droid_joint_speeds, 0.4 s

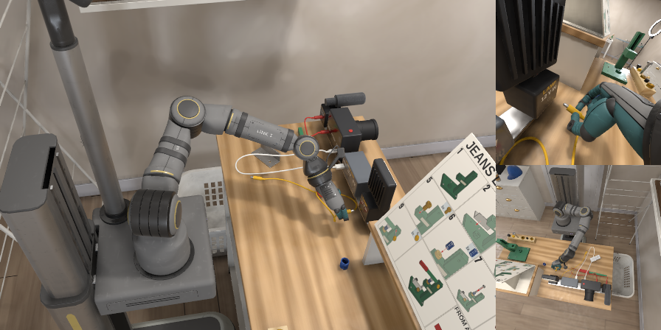R joints 105 -71 104 101 33 44 102, 543 49 52, 45 -1 -89, -2 -100 1, 0, tips 15 30 90, 15 47 92, 5 38 52. Torso joints 543. Base. Camera 155 -694 1030, 12 70 -70, 99 -17 0

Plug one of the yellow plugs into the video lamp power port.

[0.01, 0.00, 0.00, -0.01, -0.01, 0.00, 0.00, 1.00, -0.005, -0.025, 0.020, -0.006, 0.019, 0.020, 0.000, 0.002, -0.002, 0.000, 0.000, 0.000, 0.000]
